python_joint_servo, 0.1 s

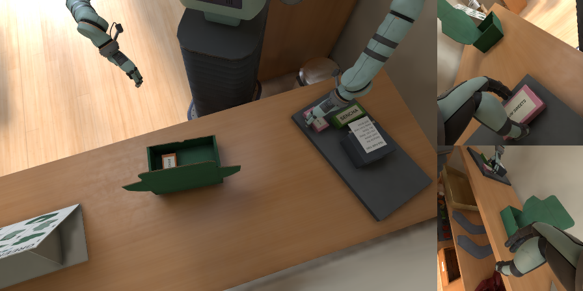R joints 20 65 -11 132 100 -77 6, 385 -206 152, 12 6 -99, 44 89 11, 29, tips 13 18 105, 18 60 105, 3 60 105. L joints 29 113 -68 119 138 -19 -57, 303 438 52, -10 9 -99, -74 66 14, 61, tips 13 -4 104, 17 -77 105, 4 -78 105. Torso joints 248. Base. Camera 822 256 983, -32 -13 -94, -29 96 -3
right.servo_j([0.343, 1.126, -0.188, 2.308, 1.754, -1.339, 0.108])
right.gripper.move(0.029)
right.move_thumb(0.013, 0.018, 0.105)
right.move_index(0.018, 0.060, 0.105)
right.move_middle(0.003, 0.060, 0.105)
left.servo_j([0.498, 1.977, -1.194, 2.079, 2.408, -0.337, -0.990])
left.gripper.move(0.061)
left.move_thumb(0.013, -0.004, 0.104)
left.move_index(0.017, -0.077, 0.105)
left.move_middle(0.004, -0.078, 0.105)
torso.move(0.248)
base.move(0.000, 0.000, 0.000)

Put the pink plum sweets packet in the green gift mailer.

right.move_middle(0.003, 0.060, 0.106)
left.servo_j([0.485, 1.949, -1.197, 2.064, 2.373, -0.317, -0.982])
left.gripper.move(0.052)
left.move_thumb(0.013, -0.009, 0.104)
left.move_index(0.018, -0.072, 0.105)
left.move_middle(0.004, -0.073, 0.105)
